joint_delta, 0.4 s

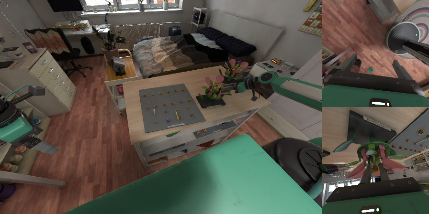R joints 92 105 -105 101 125 -38 128, 496 -609 998, 68 33 -65, -44 90 0, 24. L joints 97 66 -80 133 -77 101 -168, 411 284 1104, -1 1 -100, -83 -55 0, 110. Torso joints 659. Base. Camera 135 -20 1448, 60 -24 -76, -36 -93 1

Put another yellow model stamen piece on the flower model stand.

R516484583508440344544500 L500500500499501500500500 B500500500
